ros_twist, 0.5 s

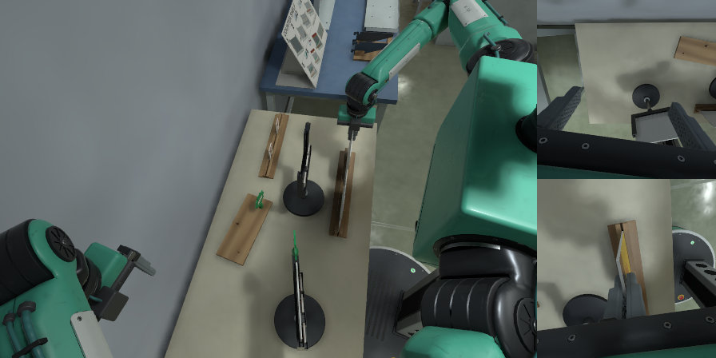R 344 -318 165, -2 0 -100, -98 -18 2, 2. L 544 423 516, 0 0 -100, 0 -100 0, 110. Base. Camera 273 397 996, 27 -46 -84, -91 -40 -8

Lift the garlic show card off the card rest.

right_twist: {linear: {x: 0.001, y: 0.002, z: 0.201}, angular: {x: 0.00, y: 0.00, z: 0.00}}
right_gripper: {position: 0.000}
left_twist: {linear: {x: 0.000, y: 0.000, z: 0.000}, angular: {x: 0.00, y: 0.00, z: 0.00}}
left_gripper: {position: 0.110}
cmd_vel: {linear: {x: 0.000, y: 0.000}, angular: {z: 0.000}}
